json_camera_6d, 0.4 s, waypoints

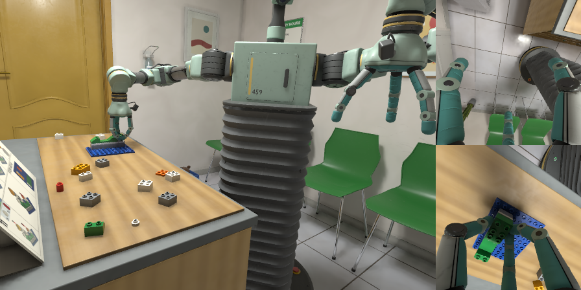R -405 -33 1061, -8 96 27, 57 27 -78, 20, tips 0 -37 147, 6 6 144, -5 6 145. L 316 -50 488, -5 97 24, -97 -10 20, 142, tips 0 82 147, 71 -41 147, -71 -41 147. Base. Camera 298, 6 -97 -23
{"right": {"position": [-0.405, -0.033, 1.061], "rotation": [0.818, -0.097, 0.566, 0.570, 0.266, -0.778], "gripper": 0.020, "thumb": [0.000, -0.037, 0.147], "index": [0.006, 0.006, 0.144], "middle": [-0.005, 0.006, 0.145]}, "left": {"position": [0.316, -0.050, 0.488], "rotation": [-0.221, 0.219, -0.950, -0.974, -0.104, 0.203], "gripper": 0.142, "thumb": [0.000, 0.082, 0.147], "index": [0.071, -0.041, 0.147], "middle": [-0.071, -0.041, 0.147]}, "base": [0.000, 0.000, 0.000]}

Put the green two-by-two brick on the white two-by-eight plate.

{"right": {"position": [-0.405, -0.029, 1.062], "rotation": [0.818, -0.096, 0.567, 0.570, 0.266, -0.777], "gripper": 0.015, "thumb": [0.000, -0.007, 0.135], "index": [-0.018, -0.010, 0.121], "middle": [0.021, -0.012, 0.120]}, "left": {"position": [0.316, -0.050, 0.488], "rotation": [-0.221, 0.220, -0.950, -0.974, -0.105, 0.203], "gripper": 0.142, "thumb": [0.000, 0.082, 0.147], "index": [0.071, -0.041, 0.147], "middle": [-0.071, -0.041, 0.147]}, "base": [0.000, 0.000, 0.000]}
